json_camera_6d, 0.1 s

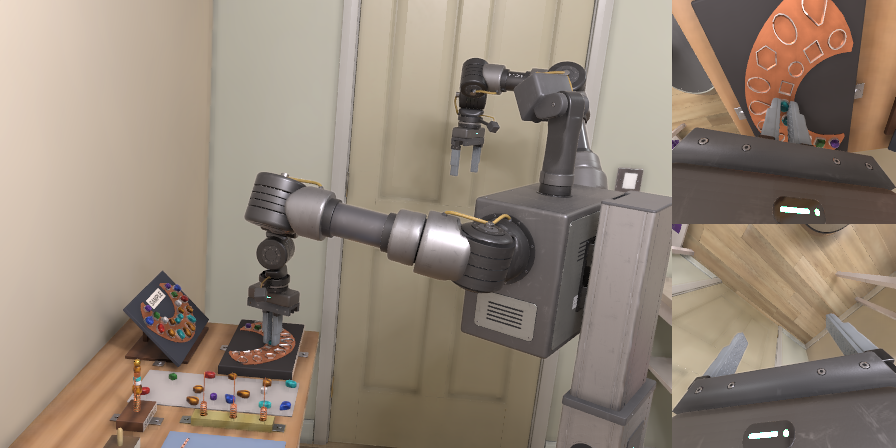R 367 -155 1970, -7 97 23, -62 14 -77, 110. L -147 261 1576, -7 97 23, -88 -17 45, 11. Base. Camera 670, 7 -97 -23
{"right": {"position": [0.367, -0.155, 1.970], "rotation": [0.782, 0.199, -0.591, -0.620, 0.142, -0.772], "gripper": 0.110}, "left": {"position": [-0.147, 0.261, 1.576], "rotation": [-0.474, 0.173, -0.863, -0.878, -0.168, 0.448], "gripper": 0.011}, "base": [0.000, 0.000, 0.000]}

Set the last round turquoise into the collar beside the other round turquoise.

{"right": {"position": [0.367, -0.155, 1.971], "rotation": [0.782, 0.199, -0.591, -0.619, 0.142, -0.772], "gripper": 0.110}, "left": {"position": [-0.147, 0.263, 1.576], "rotation": [-0.474, 0.173, -0.864, -0.878, -0.168, 0.448], "gripper": 0.000}, "base": [0.000, 0.000, 0.000]}
